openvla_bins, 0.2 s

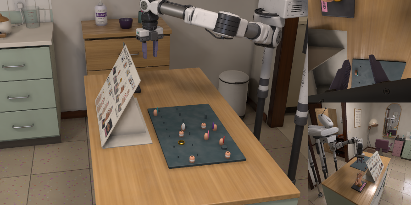R -19 -211 1841, 0 90 43, 89 -20 41, 39. Base. Camera 825, 0 -90 -43

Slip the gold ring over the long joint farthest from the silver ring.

147 154 98 128 115 121 91 128 128 128
